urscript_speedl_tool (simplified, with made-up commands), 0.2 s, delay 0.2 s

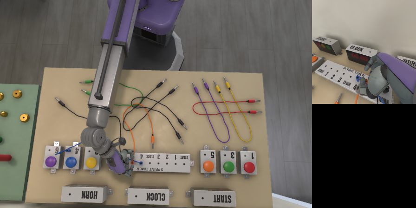R -90 990 -8, 55 82 14, 2 16 -99, 8, tips 18 29 104, 18 67 105, 6 36 86, -9 31 78, -18 32 70. Base. Camera 1120, 0 97 23, 100 0 0

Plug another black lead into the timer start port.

speedl(in_tool([0.139, -0.161, 0.100, -0.47, -0.02, 0.61]), a=5)
rq_move(235)
set_thumb([0.000, 0.000, 0.000])
set_index([0.000, 0.000, 0.000])
set_middle([0.000, 0.000, 0.000])
set_ring([0.000, 0.000, 0.000])
set_little([0.000, 0.000, 0.000])
set_base([0.000, 0.000, 0.00])
